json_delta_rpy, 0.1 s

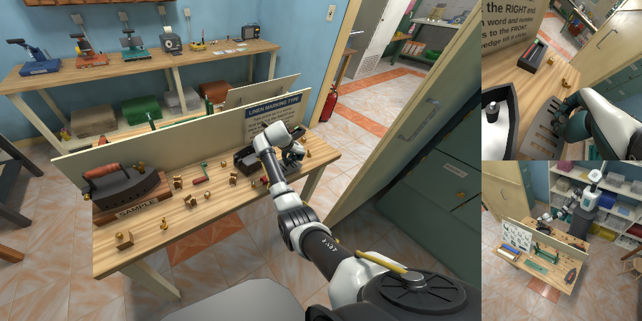R 545 -432 45, 0 0 -100, 14 -99 0, 8, tips 15 33 125, 24 56 126, 6 56 126, -10 40 66, -21 39 60. Base. Head -20 43. Camera 85 -32 618, 66 -25 -71, -34 -94 1

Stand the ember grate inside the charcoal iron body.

{"arm": {"position": {"x": 0.0, "y": -0.6, "z": 5.2}, "grip": 0.00}}
